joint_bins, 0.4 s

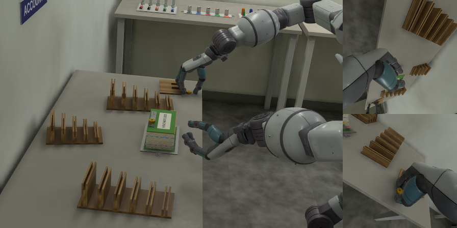R joints 100 85 -91 112 57 -39 39, 655 -493 21, 3 0 -100, 100 6 3, 28, tips 21 34 153, 34 82 155, 9 83 154. L joints 127 68 -126 136 1 -37 -103, 655 165 150, 80 -59 12, -18 -5 98, 22, tips 21 -37 153, 30 -80 155, 6 -79 155. Torso joints 405. Base. Camera 710 1671 907, 1 -91 -42, -100 -5 8

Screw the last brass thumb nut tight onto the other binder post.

128 128 128 128 128 128 128 34 128 133 128 128 122 128 128 123 128 128 128 128 128 128 128 128 48 128 128 128 128 128 128 128 128 128 128 128 128 128
